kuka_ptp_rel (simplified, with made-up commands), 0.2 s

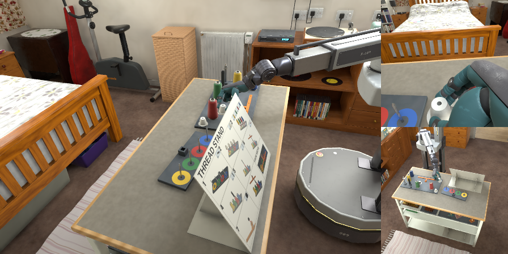R joints -38 87 141 -15 -35 75, 681 496 127, 16 64 -75, 97 -25 0, 24, tips 16 27 122, 24 65 123, 7 67 123, -8 29 64, -17 31 56. Torso joints 622. Base. Camera 377 1369 703, 39 -71 -59, -90 -43 -8

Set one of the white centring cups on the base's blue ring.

PTP_REL {A1 1.05, A2 0.12, A3 29.8, A4 12.64, A5 1.02, A6 -15.87}
GRIP(8.9)
